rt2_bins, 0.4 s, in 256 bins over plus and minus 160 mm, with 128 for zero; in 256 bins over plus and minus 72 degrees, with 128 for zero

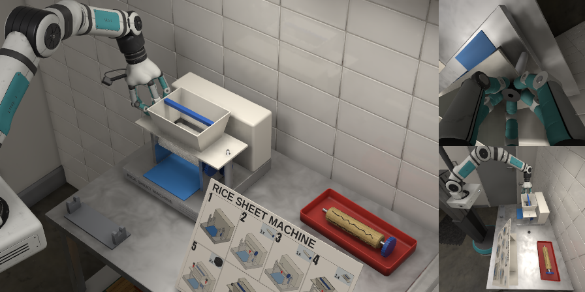R 671 230 190, 5 -30 -95, 98 18 0, 26, tips 0 -19 146, 19 -7 145, 12 17 147, -13 18 148, -21 -7 147. Base. Camera -195 -1190 1438, 47 60 -65, 78 -63 -3

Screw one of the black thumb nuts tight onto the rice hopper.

0 128 129 128 141 107 50 238 128 127 128 129 128 129 127 127 128 128 128 128 128 128 128 128 128 128
